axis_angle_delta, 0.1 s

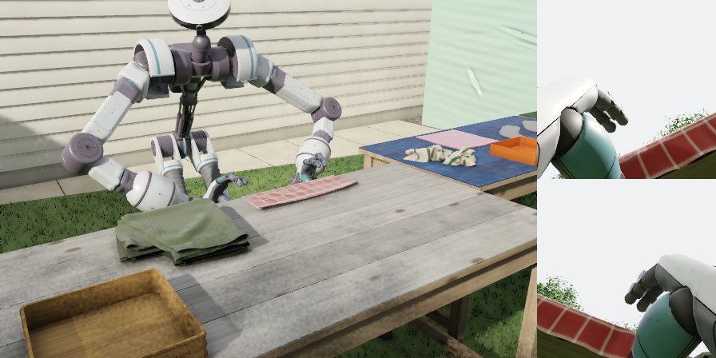R 648 -105 783, 95 31 -7, 6 2 100, 95, tips 21 0 153, 30 116 155, 6 116 155. L 634 238 783, 98 -19 -6, -5 2 -100, 95, tips 21 0 153, 30 -115 155, 6 -116 155. Base. Camera 2004 -803 1383, -81 48 -33, 52 86 -2

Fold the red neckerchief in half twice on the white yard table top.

right position: 0.0 0.0 -0.4; rotation: -0.12 -0.99 0.03 0.4; gripper: 9.5; thumb: 0.0 0.1 0.0; index: 0.0 0.0 0.0; middle: 0.0 -0.1 0.0
left position: 0.0 0.0 -0.3; gripper: 9.5; thumb: 0.0 0.0 0.0; index: -0.1 0.0 0.0; middle: 0.0 0.0 0.0
